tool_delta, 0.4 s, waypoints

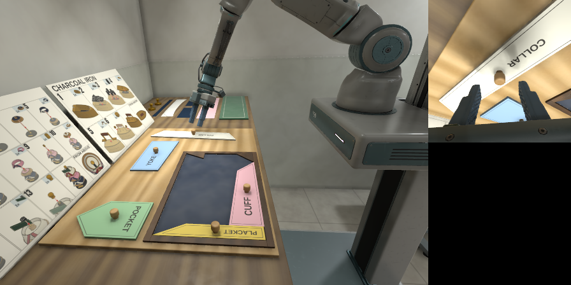R -85 302 857, -33 90 -28, 64 0 -77, 50. Base. Camera 369, -1 42 91, 100 3 0

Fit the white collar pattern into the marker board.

R500501539 B500500500
